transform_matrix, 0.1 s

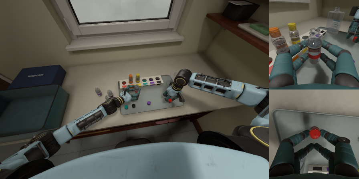R 391 -300 35, 0 0 -100, -12 99 0, 18, tips 19 -15 130, 19 19 131, -19 5 128, -19 -6 127. L 470 -76 72, 56 -80 -21, -82 -58 1, 25, tips 18 21 130, 19 -20 130, -19 -21 130, -19 22 130. Base. Head -8 56. Camera 124 -12 603, 55 -8 -83, -14 -99 0
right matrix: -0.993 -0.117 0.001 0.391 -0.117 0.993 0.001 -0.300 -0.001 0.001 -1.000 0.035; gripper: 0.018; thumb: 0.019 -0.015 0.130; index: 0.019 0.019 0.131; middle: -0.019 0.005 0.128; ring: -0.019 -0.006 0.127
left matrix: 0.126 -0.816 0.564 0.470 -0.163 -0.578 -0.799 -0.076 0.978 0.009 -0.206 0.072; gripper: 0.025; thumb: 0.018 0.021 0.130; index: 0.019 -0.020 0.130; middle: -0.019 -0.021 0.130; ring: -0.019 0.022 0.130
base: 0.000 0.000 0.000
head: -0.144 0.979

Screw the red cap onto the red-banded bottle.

right matrix: -0.919 -0.395 -0.001 0.395 -0.395 0.919 0.002 -0.287 0.000 0.002 -1.000 0.100; gripper: 0.003; thumb: 0.019 0.005 0.121; index: 0.019 -0.014 0.113; middle: -0.019 -0.013 0.117; ring: -0.019 0.013 0.116
left matrix: 0.126 -0.816 0.564 0.470 -0.163 -0.578 -0.799 -0.076 0.979 0.009 -0.206 0.073; gripper: 0.011; thumb: 0.018 0.006 0.125; index: 0.019 0.003 0.121; middle: -0.019 0.004 0.121; ring: -0.019 -0.002 0.121
